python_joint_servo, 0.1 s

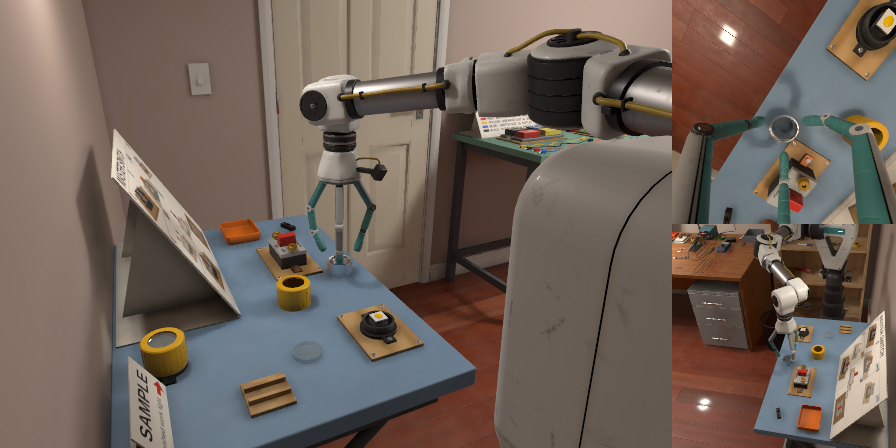R joints 101 9 -105 60 103 -82 -53, 735 -28 49, 0 0 -100, -21 98 0, 64, tips 0 -38 199, 33 19 199, -33 19 199. Torso joints 308. Base. Camera -35 200 427, 89 -26 -37, -28 -96 -1
arm.servo_j([1.763, 0.154, -1.827, 1.042, 1.792, -1.425, -0.927])
arm.gripper.move(0.064)
arm.move_thumb(0.000, -0.038, 0.199)
arm.move_index(0.033, 0.019, 0.199)
arm.move_middle(-0.033, 0.019, 0.199)
torso.move(0.308)
base.move(0.000, 0.000, 0.000)

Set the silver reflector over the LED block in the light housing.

arm.servo_j([1.737, 0.155, -1.832, 1.047, 1.774, -1.403, -0.922])
arm.gripper.move(0.059)
arm.move_thumb(0.000, -0.034, 0.199)
arm.move_index(0.029, 0.017, 0.199)
arm.move_middle(-0.029, 0.016, 0.199)
